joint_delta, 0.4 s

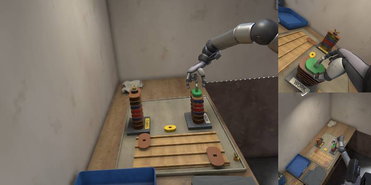R joints 136 25 -69 77 79 -74 -76, 409 -539 201, 8 31 -95, 97 -25 0, 37, tips 13 6 105, 13 73 106, 5 37 55, -8 35 49. Torso joints 736. Base. Camera 838 439 622, -15 -91 -38, -97 20 -11

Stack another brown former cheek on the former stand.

R545360497639507498517505t500496500i500504500m500499508r500499505
